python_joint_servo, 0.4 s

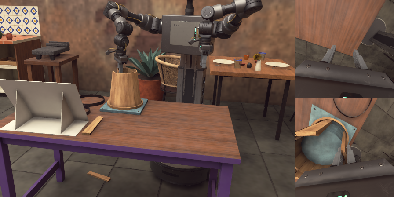R joints 112 30 -127 102 -68 15 13, 519 -297 951, -6 -9 -99, -59 -80 11, 13. L joints 124 33 -117 122 -69 20 -69, 450 230 1048, 0 -1 -100, -91 -41 1, 54. Torso joints 738. Base. Camera 2023 632 1380, -85 -41 -33, -44 90 2
right.servo_j([1.958, 0.530, -2.220, 1.773, -1.187, 0.263, 0.229])
right.gripper.move(0.013)
left.servo_j([2.162, 0.578, -2.037, 2.137, -1.199, 0.350, -1.213])
left.gripper.move(0.054)
torso.move(0.738)
base.move(0.000, 0.000, 0.000)

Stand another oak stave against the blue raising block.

right.servo_j([1.940, 0.522, -2.221, 1.763, -1.183, 0.254, 0.229])
right.gripper.move(0.000)
left.servo_j([2.161, 0.578, -2.037, 2.134, -1.199, 0.350, -1.215])
